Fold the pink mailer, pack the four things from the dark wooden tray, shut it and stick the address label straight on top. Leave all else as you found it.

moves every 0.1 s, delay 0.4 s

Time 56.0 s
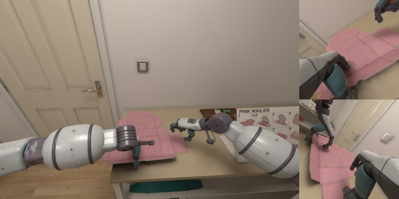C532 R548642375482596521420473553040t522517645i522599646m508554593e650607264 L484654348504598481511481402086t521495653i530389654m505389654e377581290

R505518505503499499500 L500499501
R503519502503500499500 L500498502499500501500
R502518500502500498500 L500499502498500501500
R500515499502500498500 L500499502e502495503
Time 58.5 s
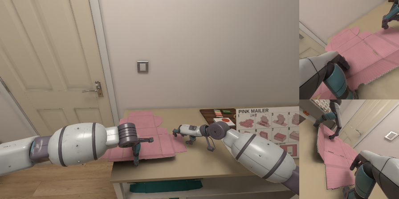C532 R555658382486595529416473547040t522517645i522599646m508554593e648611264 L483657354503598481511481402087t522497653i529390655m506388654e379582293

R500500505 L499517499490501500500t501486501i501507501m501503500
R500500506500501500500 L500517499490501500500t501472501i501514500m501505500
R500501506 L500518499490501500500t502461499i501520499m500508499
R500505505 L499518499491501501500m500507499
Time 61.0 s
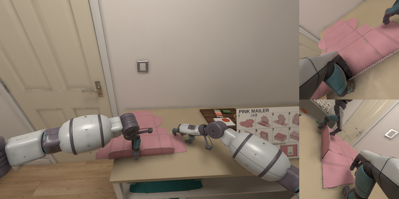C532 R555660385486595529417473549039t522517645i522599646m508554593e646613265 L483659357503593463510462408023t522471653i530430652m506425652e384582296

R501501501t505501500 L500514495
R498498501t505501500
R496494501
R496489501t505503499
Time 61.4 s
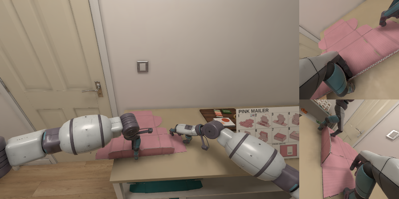C532 R550659385487595529417474549043t519514646i522599646m508554593e644614267 L483659358503593463510463408023t522471653i530430652m506425652e384582296

R495486501
R493484500t505504498
R491482500t505505498
R489481500t505505498
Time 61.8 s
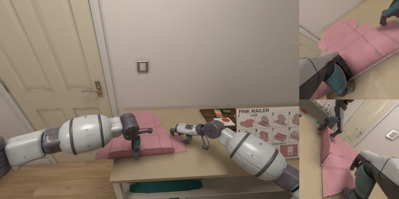C532 R550658384487595529417474548043t521514646i522599646m508554593e644614266 L482659357503593463510463408023t522472653i530430652m506426652e383582296

R485480500t505505498
R483482500
R482485500t504504499
R485490500
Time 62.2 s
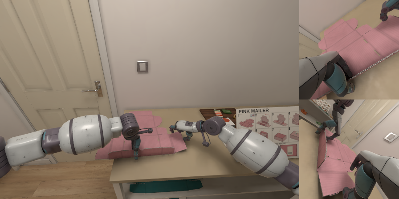C532 R549651384487595529417474548042t521514645i522599646m508554593e645612268 L482659357503593463510463408023t522472653i530430652m506426652e383582296

R491496500t502502500
R496500501t501501500
Rt500501500
Rt500501500
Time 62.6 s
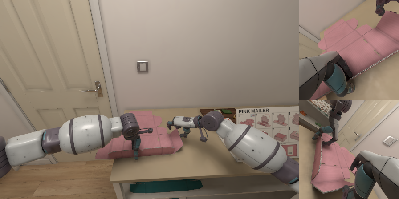C532 R543643384487595529417473548038t524518644i522599646m508554593e644612271 L483659357503593463510463408023t522472653i530430652m506426652e384582296

R502501508t500501500
R511499526500502501500t500501501
R513499543500503501500t499500501
R502502551
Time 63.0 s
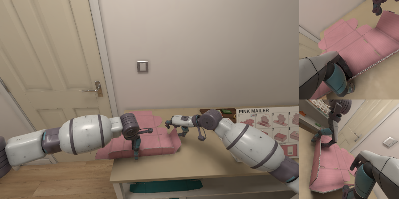C532 R542642384487595529417473549038t524518644i522599646m508554593e643612272 L483659357503593463510463408023t522472653i530430652m506426652e384582296

R489506552t499499500
R480507551t499499500
R476507551
R475507550
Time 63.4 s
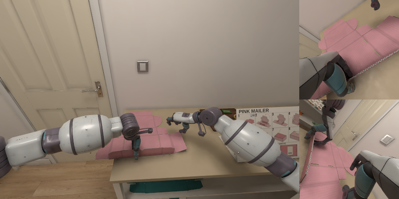C532 R545641393486595529418472550038t524518645i522599646m508554593e640612276 L483659357503593463510463408023t522472653i530430652m506426652e384582296

R476507550
R476508550
R477511548
R479521542
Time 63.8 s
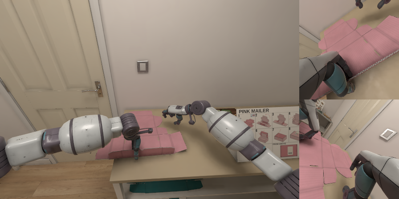C532 R538643414486595529418472551039t522517645i522599646m508554593e624615292 L483659357503593463510463408023t522472653i530430652m506426652e384582296

R484529532
R491531517
R498525506
R501514501
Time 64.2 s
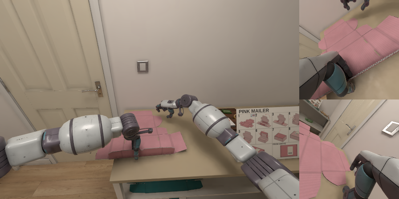C532 R528647434486595528418472551039t522517645i522599646m508554593e604613307 L483659357503593463510463408023t522472653i530430652m506426652e384582296

hold
hold
hold
hold
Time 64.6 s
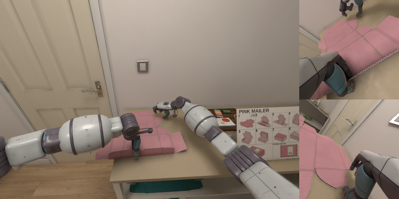C532 R524658443486595529418472551039t522517645i522599646m508554593e593614311 L483659357503593463510463408023t522472653i530430652m506426651e384582296

hold
R500503502
R500504502
hold
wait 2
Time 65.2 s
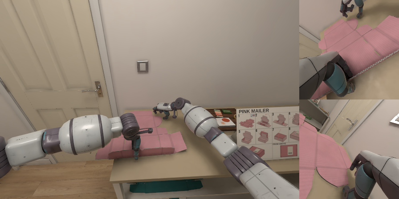C532 R524658443486595530418472551039t522517645i522599646m508554593e593614311 L483659357503593463510463408023t522472653i530430652m506426651e384582296

hold
R500505501
R500507501
R500508501
R500502501
hold
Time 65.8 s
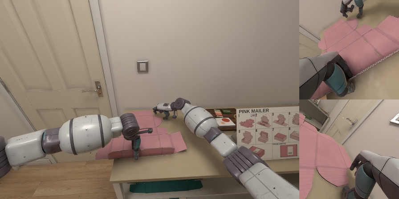C532 R524659443486595530418472551039t522517645i522599646m508554593e593614311 L483659357503593463510463408023t522472653i530430652m506426651e384582296

R500501502t500499500
hold
hold
hold
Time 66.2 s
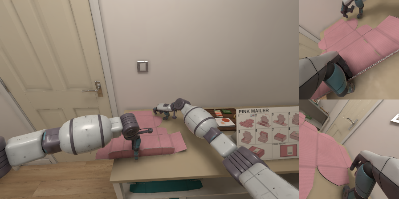C532 R524660443487595529418473551039t522518645i522599646m508554593e592614311 L483659357503593463510463408023t522472653i530430652m506426652e384582296

R497502501
R488503500
R482504500
R486503500
R493502500
R497500501t503501500
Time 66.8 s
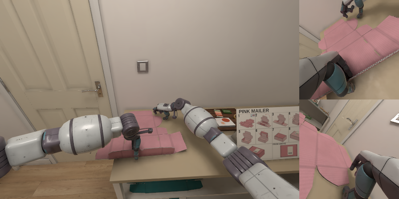C532 R524659443486595530419472551039t522517645i522599646m508554593e592615311 L483659357503593463510463408023t522472653i530430652m506426652e384582296

R498497501t504501500
R498494501t505502500
R496491501
R495489501t505502499
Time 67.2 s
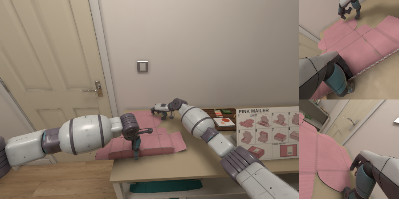C532 R519660442487595530418473551041t519516645i522599646m508554593e590615312 L482659357503593463510463408023t522472653i530430652m506426651e383582296

R493486501t505502499
R492484501t506502499
R490483500
R488482500
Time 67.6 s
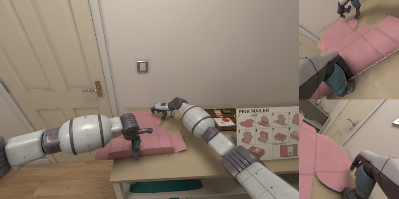C532 R519656442487595530418473550040t520516646i522599646m508554593e591614312 L483659357503593463510462408022t522472653i530431652m506427651e383582296

R488485500
R491491500
hold
L500514497
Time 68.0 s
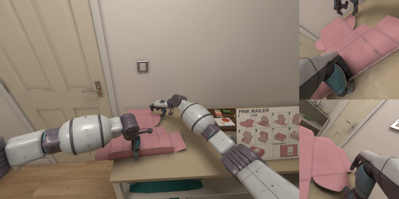C532 R516650442487594530418472550040t522517645i522599646m508554593e591612313 L482659357503593462510462408022t522472653i529431652m506427651e383582296

hold
R503504502499500501500t500500499i501498496
R512511502498498504500t499500500i502495490
R520518502496496507500i502492489
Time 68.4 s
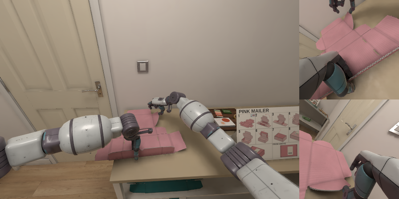C532 R514646442487595530418472551039t524517645i522599646m508554593e591611314 L483659357503593462510462408022t522472653i529431652m506427651e384582296

R525522502496495508500i502491493
R522521502496495507500t499500500i501490498
R511519503496496506500i501490500
R500515504496497505500t500503498i500499500m500500499
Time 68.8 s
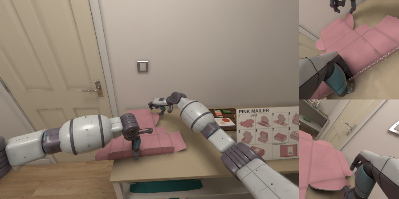C532 R516647442484595528418471550037t523517644i523596642m508554593e591612314 L483659357503593463510462408022t522472653i529431652m506428651e384582296

R496514503497498504500t502511493i501496498m500500497
R496512502497498503500t501503495i500498500m501500500
R494509501498499502500t502503491i501496501m500500501
R491504501t501503494i500497501
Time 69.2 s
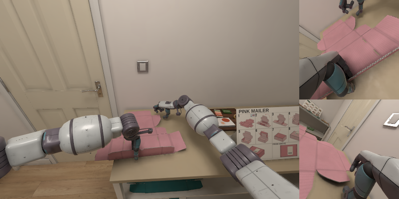C532 R523656442471593521418464546031t522517645i526582635m508554593e587612314 L482659357503593463510462408022t522472653i529431652m506428651e383582296

R489503500t501508495
R490502500t500507499
R491501500500500501500t501504500i501494498m500500498
R494499499501500502500t501509498i502488494m500499496
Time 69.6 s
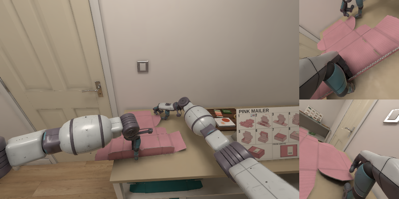C532 R521659442467593517419463545024t523523638i526580635m509554593e584612316 L483659357503593463510462408022t522472653i529432652m506428651e384582296

R497498499501500502500t502513496i503484492
R498499499501500502500t501511497i502490495m500500496
R496498500501500502500t500497501i498508506m500500499
R496499500501500502500t499501501i497515508m500500503
